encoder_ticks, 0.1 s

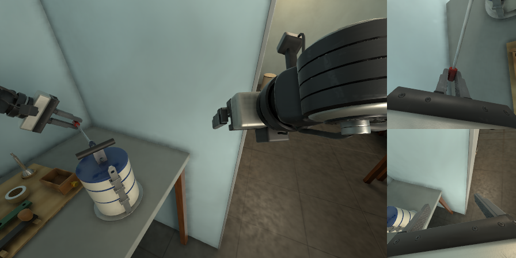R joints 100 44 -72 141 -116 103 88, 400 -130 290, 76 2 -65, 3 -100 0, 106. L joints 73 54 -56 57 -75 72 -143, 615 364 176, 46 -54 -71, -46 53 -71, 17. Torso joints 389. Base. Head -4 34. Camera 128 -6 461, 83 -6 -56, -7 -100 0
3187,2549,1229,3648,728,3217,3045,106,2876,2657,1408,2702,1200,2862,425,17,389,0,0,2048,2001,2435

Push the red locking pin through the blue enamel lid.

3187,2549,1229,3648,728,3217,3045,106,2866,2671,1409,2733,1202,2854,441,0,389,0,0,2048,2001,2436
